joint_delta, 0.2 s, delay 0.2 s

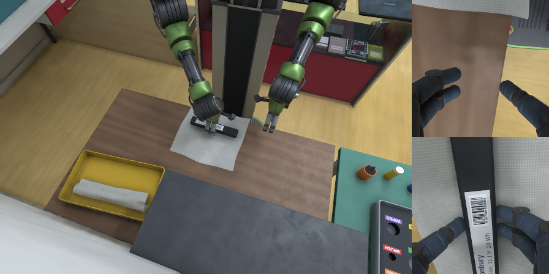R joints -39 -6 77 27 -101 41, 249 -22 26, 0 0 -100, 100 -7 0, 31, tips 0 -24 145, 12 24 146, -12 24 146. L joints -12 -32 104 4 -100 8, 199 193 62, 21 -1 -98, -98 5 -21, 44, tips 0 31 145, 12 -30 146, -12 -30 147. Torso joints 833. Base. Camera 763 120 902, -45 -16 -88, -29 96 -2

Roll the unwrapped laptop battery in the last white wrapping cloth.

R500505485499509496485t500514495i500488497m500487496 L500499500500501500501t500500500i500500500
